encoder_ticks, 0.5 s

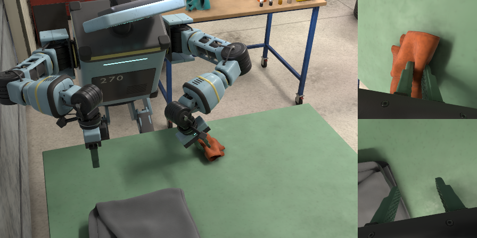R joints 133 33 -90 83 95 -95 -36, 598 -194 162, 9 -1 -100, -99 6 -9, 61. L joints 131 25 -112 97 90 -101 76, 507 209 34, -5 51 -86, 9 -85 -51, 15. Torso joints 349. Base. Camera 1702 -267 1091, -77 24 -59, 30 95 0
3561,2424,1029,2991,3126,965,1635,61,3544,2328,773,3150,3069,894,2909,15,349,0,0,2048

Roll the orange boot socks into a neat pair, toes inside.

3561,2424,1030,2991,3126,966,1635,61,3533,2233,787,3079,3094,893,2923,9,350,0,0,2048
